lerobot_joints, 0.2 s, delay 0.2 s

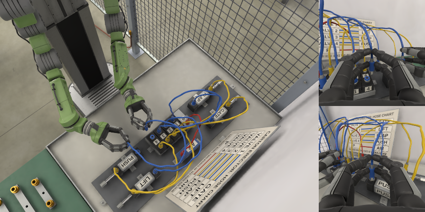R joints 17 -16 43 64 99 -51 17, 660 -198 152, 90 44 -3, 44 -90 0, 0, tips 18 -7 147, 18 8 147, -18 12 146, -18 -12 146. L joints -33 -5 34 54 37 28 40, 651 -84 152, 95 -27 17, -28 -96 1, 0, tips 18 7 147, 18 -9 148, -18 -12 146, -18 12 147. Torso joints 747. Base. Camera 948 -294 1159, -29 28 -91, 67 74 1
{"right_j1.pos": 17.3, "right_j2.pos": -15.7, "right_j3.pos": 43.0, "right_j4.pos": 64.3, "right_j5.pos": 99.2, "right_j6.pos": -50.7, "right_j7.pos": 17.3, "right_grip.pos": 0, "right_thumb_x.pos": 18.3, "right_thumb_y.pos": -7.0, "right_thumb_z.pos": 147.3, "right_index_x.pos": 18.4, "right_index_y.pos": 8.2, "right_index_z.pos": 147.0, "right_middle_x.pos": -18.4, "right_middle_y.pos": 12.3, "right_middle_z.pos": 146.0, "right_ring_x.pos": -18.4, "right_ring_y.pos": -12.3, "right_ring_z.pos": 145.9, "left_j1.pos": -32.7, "left_j2.pos": -5.4, "left_j3.pos": 34.1, "left_j4.pos": 53.7, "left_j5.pos": 36.6, "left_j6.pos": 27.9, "left_j7.pos": 39.7, "left_grip.pos": 0, "left_thumb_x.pos": 18.3, "left_thumb_y.pos": 6.6, "left_thumb_z.pos": 147.4, "left_index_x.pos": 18.4, "left_index_y.pos": -8.8, "left_index_z.pos": 147.6, "left_middle_x.pos": -18.4, "left_middle_y.pos": -12.1, "left_middle_z.pos": 146.5, "left_ring_x.pos": -18.4, "left_ring_y.pos": 12.4, "left_ring_z.pos": 146.5, "t1.pos": 747.4, "forward.pos": 0.0, "left.pos": 0.0, "turn_left.pos": 0.0}

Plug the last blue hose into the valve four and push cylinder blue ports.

{"right_j1.pos": 14.3, "right_j2.pos": -4.0, "right_j3.pos": 32.3, "right_j4.pos": 59.5, "right_j5.pos": 108.5, "right_j6.pos": -49.3, "right_j7.pos": 7.1, "right_grip.pos": 0, "right_thumb_x.pos": 18.3, "right_thumb_y.pos": 6.6, "right_thumb_z.pos": 140.0, "right_index_x.pos": 18.4, "right_index_y.pos": -10.4, "right_index_z.pos": 137.9, "right_middle_x.pos": -18.4, "right_middle_y.pos": -4.0, "right_middle_z.pos": 138.5, "right_ring_x.pos": -18.4, "right_ring_y.pos": 3.3, "right_ring_z.pos": 139.1, "left_j1.pos": -38.0, "left_j2.pos": 3.1, "left_j3.pos": 42.9, "left_j4.pos": 33.4, "left_j5.pos": 60.6, "left_j6.pos": 45.5, "left_j7.pos": 8.8, "left_grip.pos": 0, "left_thumb_x.pos": 18.4, "left_thumb_y.pos": -6.9, "left_thumb_z.pos": 140.8, "left_index_x.pos": 18.4, "left_index_y.pos": 11.6, "left_index_z.pos": 137.8, "left_middle_x.pos": -18.4, "left_middle_y.pos": 5.1, "left_middle_z.pos": 138.7, "left_ring_x.pos": -18.4, "left_ring_y.pos": -4.6, "left_ring_z.pos": 139.3, "t1.pos": 747.8, "forward.pos": 0.1, "left.pos": 0.0, "turn_left.pos": 0.0}
